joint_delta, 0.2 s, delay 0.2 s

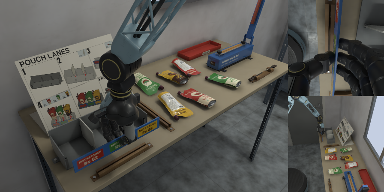R joints -34 44 -15 105 16 29 22, 689 242 98, 9 -2 -100, 97 -21 9, 0, tips 0 -13 175, 30 10 177, 0 9 178, -30 8 177. Torso joints 581. Base. Camera 276 632 642, 52 -64 -56, -78 -63 0

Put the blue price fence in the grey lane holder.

R513516477405477594504500t500519491i500491497m500489495r500490495
